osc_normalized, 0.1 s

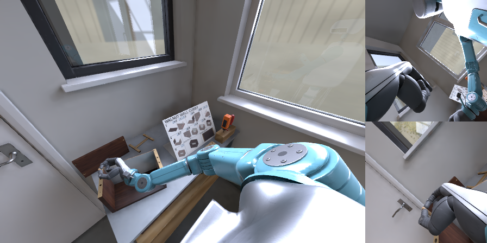R 563 -7 1010, 48 88 -1, 88 -48 -1, 0, tips 18 36 106, 19 54 108, 7 44 64. L 356 161 1192, 27 -81 -51, -3 53 -85, 0, tips 21 -44 80, 17 -48 124, 6 -44 74. Base. Head -44 37. Camera 98 -61 1491, 58 -56 -59, -70 -72 0

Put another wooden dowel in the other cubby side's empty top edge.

[0.003, 0.017, -0.033, 0.000, 0.000, 0.000, 1.00, 0.000, 0.000, 0.000, 0.000, 0.000, 0.000, 0.000, 0.000, 0.000, 0.000, 0.000, 0.000, 0.000, 0.000, 0.000, 1.00, 0.000, 0.000, 0.000, 0.000, 0.000, 0.000, 0.000, 0.000, 0.000, 0.000, 0.000, 0.000, 0.000, 0.000]
